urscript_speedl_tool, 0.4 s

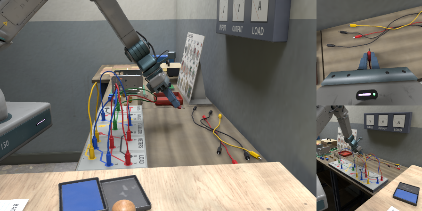R 58 282 1060, 58 81 -5, -8 0 -100, 10. Base. Camera 354, 0 26 96, 100 1 0

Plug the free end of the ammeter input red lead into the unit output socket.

speedl(in_tool([0.038, 0.108, -0.076, -0.04, -0.80, 0.05]), a=5)
rq_move(255)
set_base([0.000, 0.000, 0.000])
